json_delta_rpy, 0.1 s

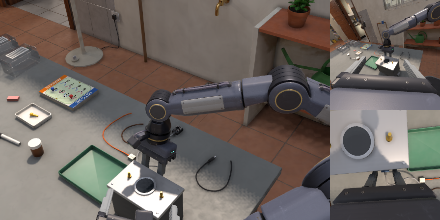R 574 195 77, -2 26 -96, 100 7 0, 42. L 372 407 336, 64 -71 -30, -77 -56 -31, 110. Camera 41 663 903, 54 -55 -64, -74 -67 -5

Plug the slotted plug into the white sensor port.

{"right": {"position": {"x": 0.1, "y": -7.9, "z": 10.5}}}
